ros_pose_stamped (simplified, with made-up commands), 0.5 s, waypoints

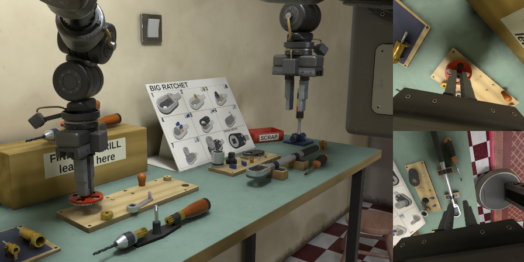R 444 -285 889, 0 0 -100, -100 0 0, 22. L 636 190 762, 0 0 -100, 44 -90 0, 11. Camera -28 627 1033, 64 -74 -20, -76 -65 0
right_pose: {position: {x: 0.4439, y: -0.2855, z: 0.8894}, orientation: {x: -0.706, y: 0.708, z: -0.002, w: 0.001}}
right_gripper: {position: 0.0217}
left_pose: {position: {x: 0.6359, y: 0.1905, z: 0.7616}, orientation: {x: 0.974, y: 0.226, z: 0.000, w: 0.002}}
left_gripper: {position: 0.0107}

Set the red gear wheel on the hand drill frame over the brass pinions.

right_pose: {position: {x: 0.4432, y: -0.2854, z: 0.8890}, orientation: {x: -0.706, y: 0.708, z: 0.005, w: 0.003}}
left_pose: {position: {x: 0.5456, y: 0.1773, z: 0.8035}, orientation: {x: 0.994, y: 0.108, z: -0.001, w: -0.001}}
left_gripper: {position: 0.0000}
